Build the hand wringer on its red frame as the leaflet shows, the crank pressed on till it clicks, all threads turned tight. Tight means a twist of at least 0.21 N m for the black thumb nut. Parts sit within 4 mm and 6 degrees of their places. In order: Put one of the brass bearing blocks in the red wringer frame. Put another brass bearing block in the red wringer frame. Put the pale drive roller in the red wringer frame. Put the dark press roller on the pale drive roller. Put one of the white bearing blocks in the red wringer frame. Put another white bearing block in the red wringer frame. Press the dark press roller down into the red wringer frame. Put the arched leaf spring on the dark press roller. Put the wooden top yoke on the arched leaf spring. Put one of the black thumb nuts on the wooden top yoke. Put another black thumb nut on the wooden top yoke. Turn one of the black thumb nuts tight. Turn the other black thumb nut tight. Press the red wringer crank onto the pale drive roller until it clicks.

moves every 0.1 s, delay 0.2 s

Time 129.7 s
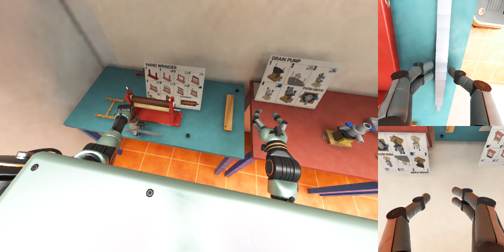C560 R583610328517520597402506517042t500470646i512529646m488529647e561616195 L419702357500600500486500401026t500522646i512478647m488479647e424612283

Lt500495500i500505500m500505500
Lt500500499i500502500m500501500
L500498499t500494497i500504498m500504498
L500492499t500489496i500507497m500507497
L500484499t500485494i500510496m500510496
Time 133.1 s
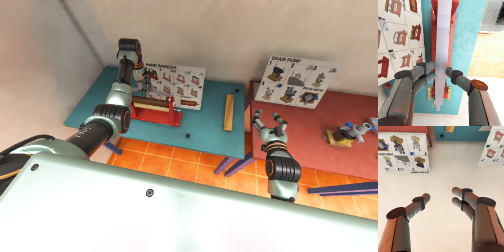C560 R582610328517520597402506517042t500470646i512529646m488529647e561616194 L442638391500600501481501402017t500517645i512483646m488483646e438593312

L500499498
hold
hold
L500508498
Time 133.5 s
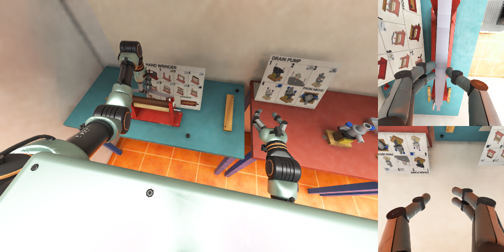C561 R582610328517520597402506517042t500470646i512529646m488529647e561616194 L442639391500600501481501402017t500517645i512483646m488483646e438593311

L499518499
L500524498
L500524498
L500518498
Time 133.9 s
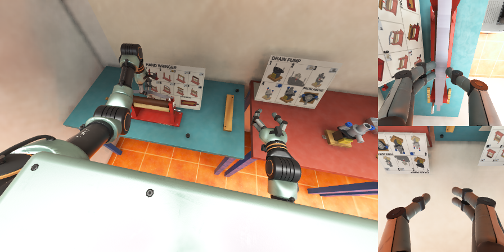C560 R582610328517520597402506517042t500470646i512529646m488529647e561616194 L442643391500600501481501402017t500517645i512483646m488483646e438594311

L500509499
L501504499
L501502499
hold
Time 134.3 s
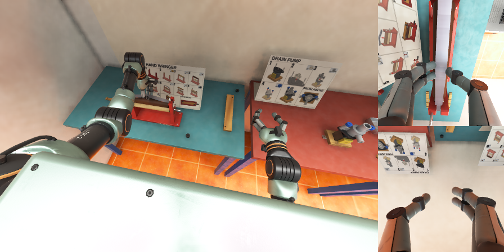C561 R582610328517520597402506517042t500470646i512529646m488529647e561616194 L441652391500600501481501402017t500517645i512483646m488483646e438595310

hold
hold
hold
Lt500491497i500508498m500508498
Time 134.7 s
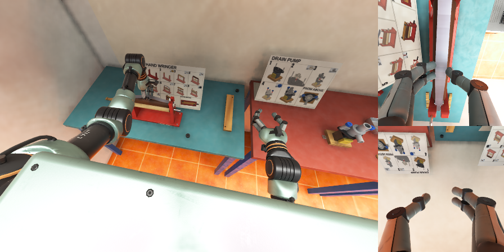C561 R582610328517520597402506517042t500470646i512529646m488529647e561616194 L442653391500600501481501402017t500517645i512483646m488483646e439595310

Lt500497499i500503499m500503499
L500497498t500501500i500499500m500499500
L500496498t500502500i500498500m500498500
L500489498t500503500i500497500m500497500
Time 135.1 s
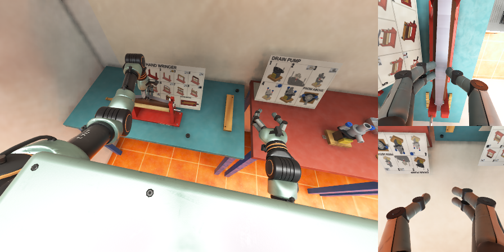C561 R582610328517520597402506517042t500470646i512529646m488529647e561616194 L442653391500600501481501402018t500518645i512483647m488483646e439595310

L501480499t500504500i500496500m500496500
L507473499500494500500t500512500i500488500m500488500
L515469500500487500500t500519500i500481500m500481500
L528471501500476500500t500522500i500478500m500479500
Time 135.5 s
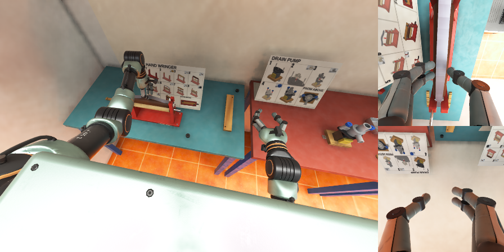C560 R582610328517520597402506517042t500470646i512529646m488529647e561616195 L442649391500600501481501402024t500521646i512480647m488480647e438595310

L539474502500466499500
L544475501500462499500m500491500
L543475500501462499500
L539475499501464499500
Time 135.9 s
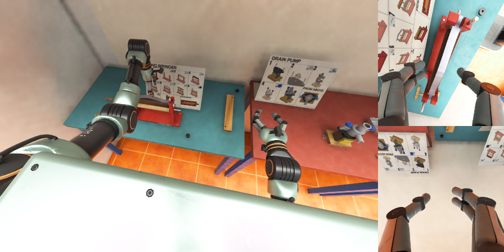C560 R583610328517520597402506517042t500470646i512529646m488529647e561616195 L453636392500600502515502401067t500543646i512459647m488459647e445592313

L534477498500468498500
L525481498500475498500
L517487497500483499500
L508493498501491500500
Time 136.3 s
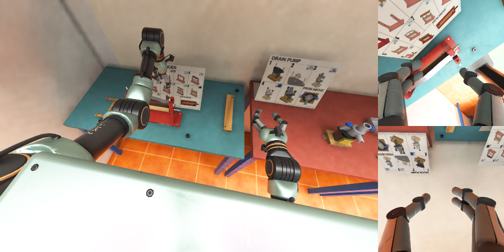C560 R582610328517520597402506517042t500470646i512529646m488529647e560616195 L470626392501600503563502422073t500546646i512456647m488456647e456589315

hold
hold
hold
hold
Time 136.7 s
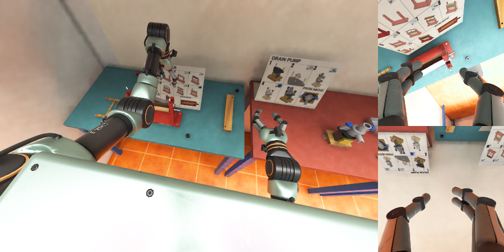C560 R582610328517520597402506517042t500470646i512529646m488529647e561616194 L475623392501600504575502434073t500546646i512456647m488456647e459587315

hold
L499499499
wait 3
B501498500
B503491500
B507481500
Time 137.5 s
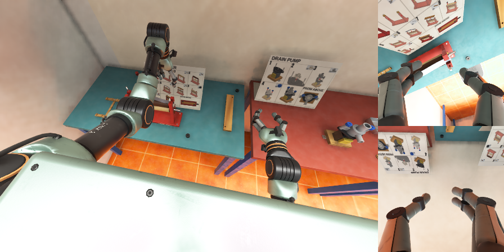C560 R582610328517520597402506517042t500470646i512529646m488529647e561616194 L474623392501600504575502434073t500546646i512456647m488456647e459587315

B511470500
B514461500
B517452500
B519447500
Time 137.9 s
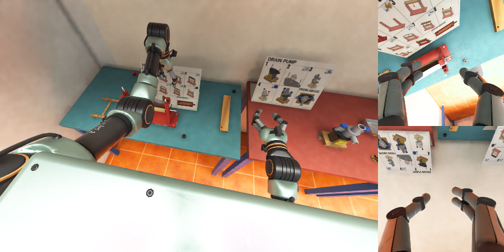C560 R583610328518519596402506517042t500470646i512529646m488529647e561616195 L475623392501600504575501434073t500546646i512456647m488456647e459587315

B521442500
B522439500
B523437500
B523437500
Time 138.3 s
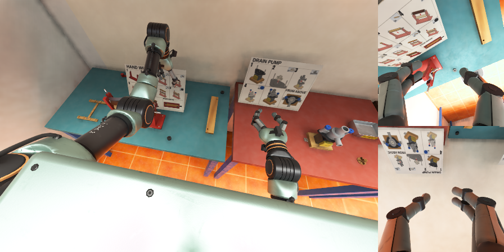C560 R582610328517520597402506517042t500470646i512529646m488529647e557616194 L474623392501600504575502434073t500546646i512456647m488456647e455587314

B522439500
B520444500
B518450500
B516456500
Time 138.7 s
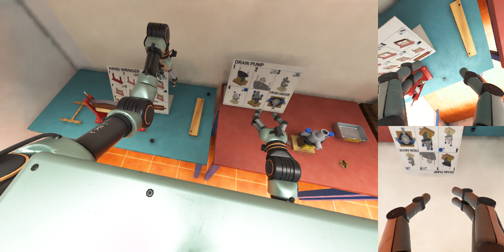C561 R582611328517520596402505517042t500470646i512529646m488529647e556616194 L474623392501600504575502434073t500546646i512456647m488456647e455587314

B513464500
B510473500
B506483500
hold
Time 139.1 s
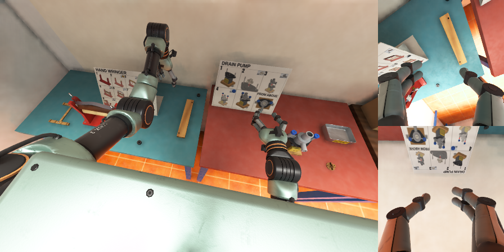C561 R582611328517520597402506517042t500470646i512529646m488529647e558616194 L474623392501600504575502434073t500546646i512456647m488456647e456588314

hold
hold
hold
hold
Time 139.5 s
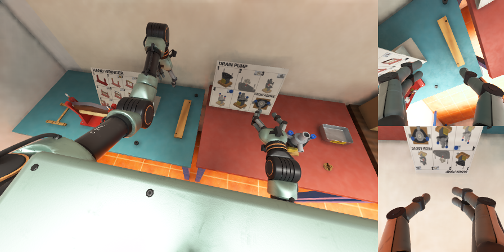C561 R582610328517520597402506517042t500470646i512529646m488529647e560616194 L474623392501600504575502434073t500546646i512456647m488456647e458588314

hold
hold
hold
L498499498
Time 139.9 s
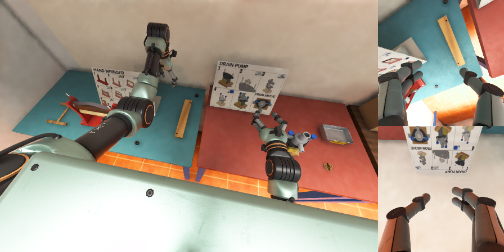C561 R582611328517520597402506517042t500470646i512529646m488529647e560616195 L474623392501600504575502434073t500546646i512456647m488456647e458587315

hold
hold
R500503499e500504502 L500502499e500502501
R501508499e500510502 L501507499e500507501
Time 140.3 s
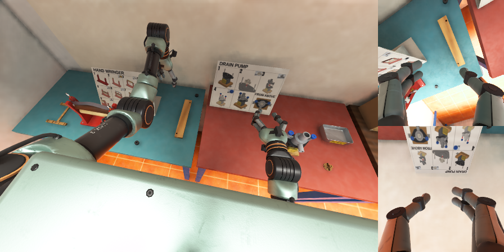C560 R582610328517519597402506517042t500470646i512529646m488529647e561616195 L474623392501600504575502434073t500546646i512456647m488456647e459588315

R500514499e501516502 L500514499e500514501
R500519499e500520501 L500519499e500518501
R499524499e500522501 L499524499e500521500
R499525499e499521500 L499524499e500521500
